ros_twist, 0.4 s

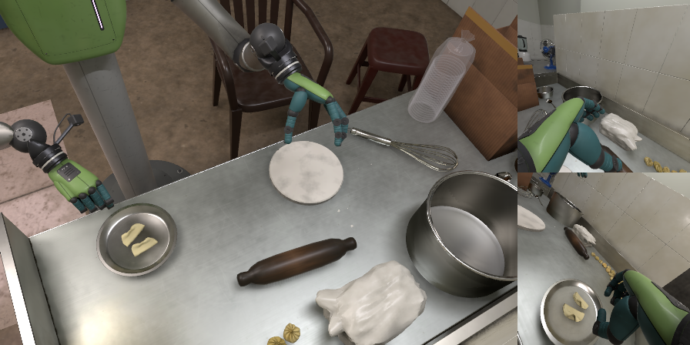R 484 -55 135, 31 18 -94, 80 49 35, 13, tips 17 27 106, 17 67 107, 6 43 74, -10 41 66, -22 39 60. L 616 398 347, 70 -29 -65, -51 -85 -17, 86, tips 15 4 124, 21 -97 126, 4 -97 125, -12 -98 122, -28 -98 105. Camera 1025 75 978, -49 25 -83, 38 92 5

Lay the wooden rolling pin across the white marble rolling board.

right_twist: {linear: {x: -0.023, y: -0.021, z: 0.060}, angular: {x: 0.01, y: -0.01, z: -0.07}}
right_gripper: {position: 0.013}
right_thumb: {thumb_x: 0.000, thumb_y: 0.000, thumb_z: 0.000}
right_index: {index_x: 0.000, index_y: 0.000, index_z: 0.000}
right_middle: {middle_x: 0.000, middle_y: 0.000, middle_z: 0.000}
right_ring: {ring_x: 0.000, ring_y: 0.000, ring_z: 0.000}
right_little: {little_x: 0.000, little_y: 0.000, little_z: 0.000}
left_twist: {linear: {x: 0.092, y: -0.040, z: -0.131}, angular: {x: 0.36, y: 0.28, z: -0.51}}
left_gripper: {position: 0.086}
left_thumb: {thumb_x: 0.000, thumb_y: 0.000, thumb_z: 0.000}
left_index: {index_x: 0.000, index_y: 0.000, index_z: 0.000}
left_middle: {middle_x: 0.000, middle_y: 0.000, middle_z: 0.000}
left_ring: {ring_x: 0.000, ring_y: 0.000, ring_z: 0.000}
left_little: {little_x: 0.000, little_y: 0.000, little_z: 0.000}
